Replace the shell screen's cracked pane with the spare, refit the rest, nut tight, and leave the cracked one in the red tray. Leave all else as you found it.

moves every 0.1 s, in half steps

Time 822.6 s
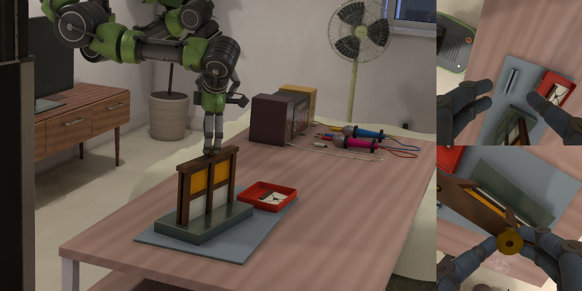C516 R503624667499600497507497400021t500479645i512518646m488517646e423559677 L507611746500600500599500488040t500529646i512472647m488472646e419586789

R501498502503640496500
R500498500503638496500
R500498500501638497500
R500498500501638497500
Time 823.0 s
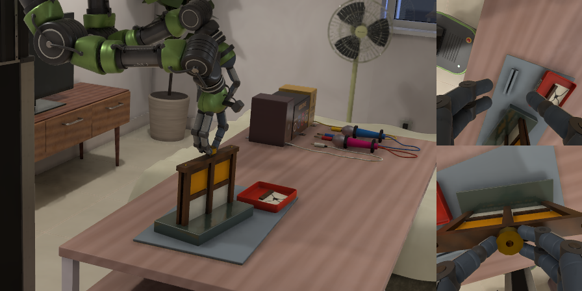C516 R503624667498600498435497424021t500480645i512518646m488517646e410569680 L507611746500600500599500488040t500529646i512472647m488472646e419586789

R500498500501636497500
R500498500500622496500
R499498498498604496500t500511497i500492498m500493498
R499498498499574498500t500504499i500497499m500498499
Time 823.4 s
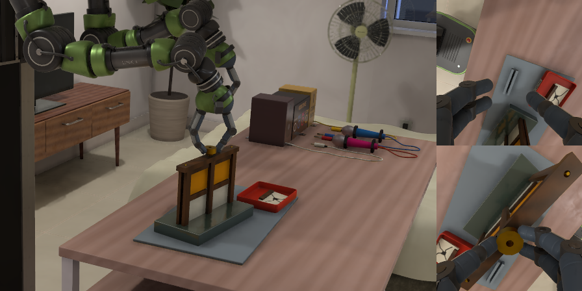C516 R504624667497600500401497484021t500480645i512518646m488517646e404574685 L507611746500600500599500488040t500529646i512472647m488472646e419586789

R499498498499546498500t500499500i500501500m500501500
R499498498499524498500t500498500i500502500m500502500
Rt500497500i500503500m500503500
Rt500496500i500504500m500504500
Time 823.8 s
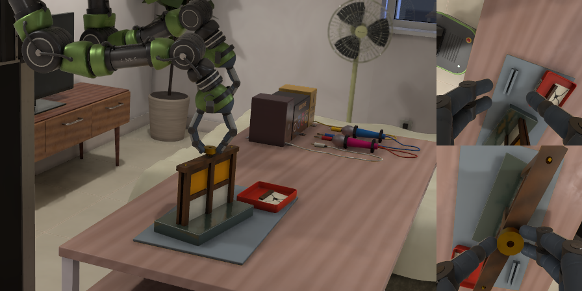C516 R504624667498600500400498505026t500477645i512521646m488520646e403575686 L507611746500600500599500488040t500529646i512472647m488472646e419586789

R498500501500500500500t500495500i500507500m500507500
Rm500508500
Rm500505500
R496498502500484500500t500498500i500501500m500502500
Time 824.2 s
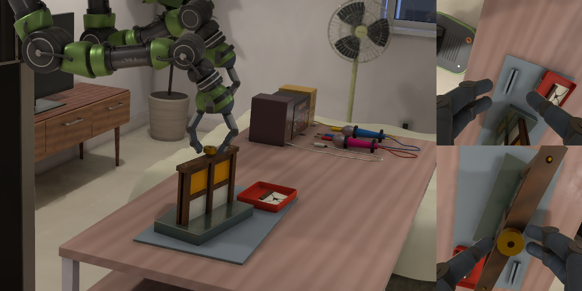C516 R504624667498600500400498505038t500473645i512527646m488528646e403575686 L507611746500600500599500488040t500529646i512472647m488472646e419586789

R496496502500460500500
R496496502500426500500m500499500
R496496502500396500500
R496496502500374500500
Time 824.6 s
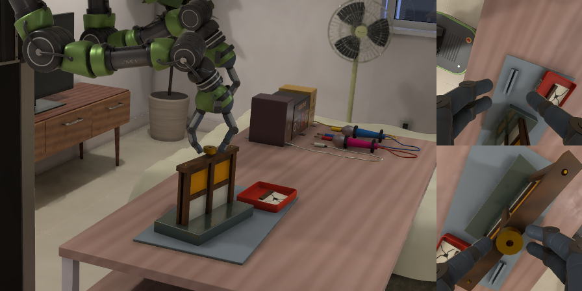C516 R504624667498600499404497473039t500471645i512527646m488528646e404574685 L507611746500600500599500488040t500529646i512472647m488472646e419586789

R498496501502364499500
R501496502502360499500
R500496500502360499500
R498496501502358499500
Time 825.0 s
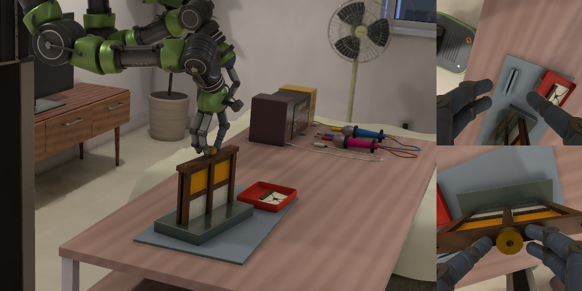C516 R504624667499600497450497414039t500471645i512527646m488527646e412568679 L507611746500600500599500488040t500529646i512472647m488472646e419586789

R498496501502358499500
R496496502503360501500
R496496502503360501500
R496496502501360502500
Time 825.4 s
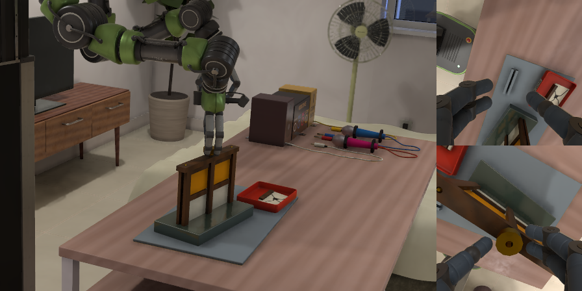C516 R504624667501600498526497403039t500471645i512527646m488527646e425556676 L507611746500600500599500488040t500529646i512472647m488472646e419586789

R495496503501360502500
R495496503501360502500
R495496503501360502500
R495494503500358500500
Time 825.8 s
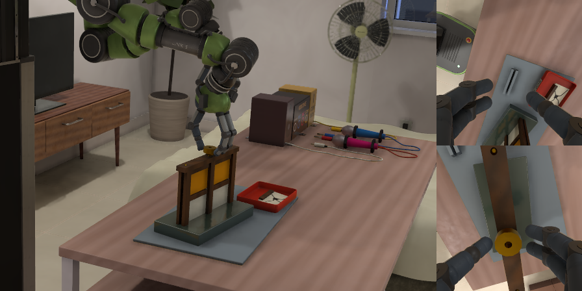C516 R504624667502600499586498450039t500471645i512527646m488527646e438540678 L507611746500600500599500488040t500529646i512472647m488472646e419586789

R492494502500358500500
R491496500500358500500
R491496500498360501500
R493496499498360501500
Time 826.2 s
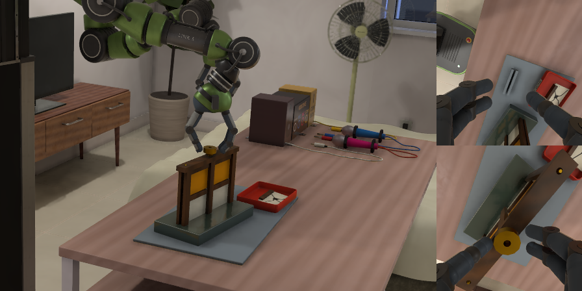C516 R504623667503600501596497526039t500471645i512527646m488527646e437544684 L507611746500600500599500488040t500529646i512472647m488472646e419586789

R494498501498360501500
R496498500498360501500
R495498498498360501500
R495498498498360501500
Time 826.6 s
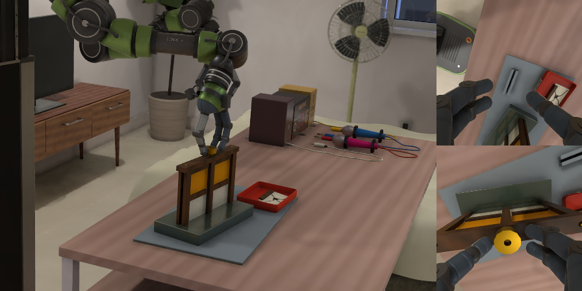C516 R504623667501600503550497587039t500471645i512527646m488527646e426558690 L507611746500600500599500488040t500529646i512472647m488472646e419586789

R495498498498360501500
R495500498497368499500
R496500497497384499500
R497500499499410498500t500507500i500492500m500492500
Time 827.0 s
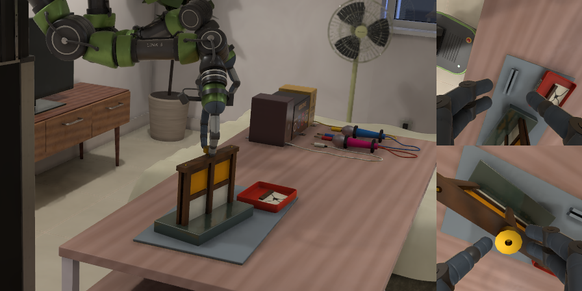C516 R504623667499600502478497597039t500471645i512527646m488527646e414568691 L507611746500600500599500488040t500529646i512472647m488472646e419586789

R497498499499440498500t500501500i500499500m500499500
R497498499499466498500t500506499i500496499m500495499
Rt500504500i500496500m500496500
Rt500503501i500496501
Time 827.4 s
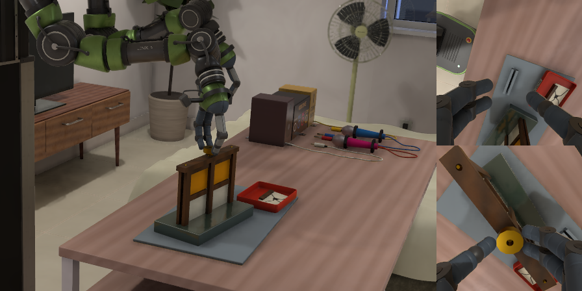C516 R504623667499600501453498588031t500476645i512523646m488523646e410571691 L507611746500600500599500488040t500529646i512472647m488472646e419586789

Rt500503501i500497501m500497501
Rt500500501i500500501m500501500
Rt500506498i500496498m500496499
R496500502500506500500t500511496i500492497m500493497
R496500502500528500500t500506497i500495498m500496498
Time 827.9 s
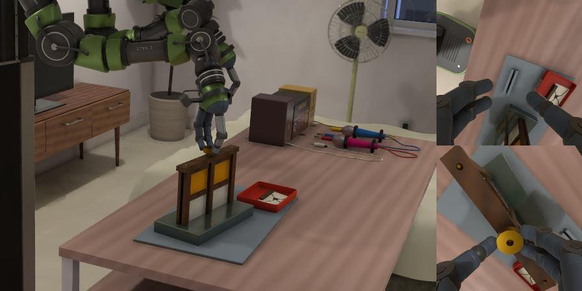C516 R504623667499600501452498588024t500479645i512520646m488519646e410571691 L507611746500600500599500488040t500529646i512472647m488472646e419586789

R496500502500556500500t500507498i500495499m500496499
R496498500500590500500t500508497i500494498m500495499
R496498500500616500500t500510497i500493498m500494499
R496498500500632500500t500512496i500492498m500493498
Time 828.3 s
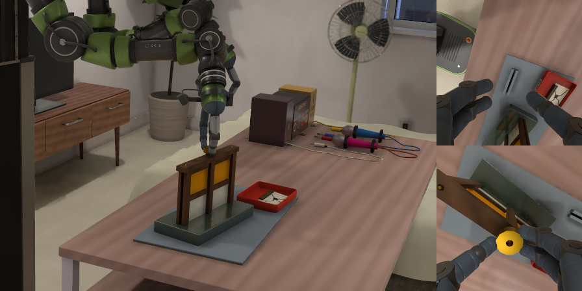C516 R504624667500600502491498600023t500479645i512519646m488518646e416567691 L507611746500600500599500488040t500529646i512472647m488472646e419586789

R496498500500640500500t500514495i500491497m500492497
R496498500500642500500
R496498500501642502500
R496498502499642503500t500514495
